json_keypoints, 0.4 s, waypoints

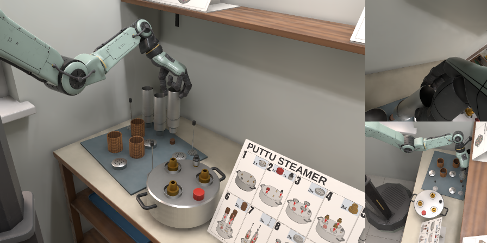R 406 -624 248, 0 0 -100, -53 -85 0, 41, tips 19 26 148, 31 86 150, 8 86 149, -13 50 70. Base. Camera -641 -213 752, 80 -35 -49, -38 -92 3
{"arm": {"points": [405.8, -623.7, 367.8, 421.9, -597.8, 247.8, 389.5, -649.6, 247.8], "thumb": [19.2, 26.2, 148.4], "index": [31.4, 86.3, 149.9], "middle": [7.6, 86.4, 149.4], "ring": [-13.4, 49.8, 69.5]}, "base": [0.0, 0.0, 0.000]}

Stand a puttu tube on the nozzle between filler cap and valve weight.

{"arm": {"points": [313.8, -616.1, 413.1, 325.7, -596.0, 293.1, 301.0, -635.4, 293.1], "thumb": [21.2, 49.7, 142.4], "index": [29.3, 74.3, 146.9], "middle": [7.6, 76.0, 146.5], "ring": [-13.4, 51.2, 67.5]}, "base": [0.0, 0.1, 0.000]}
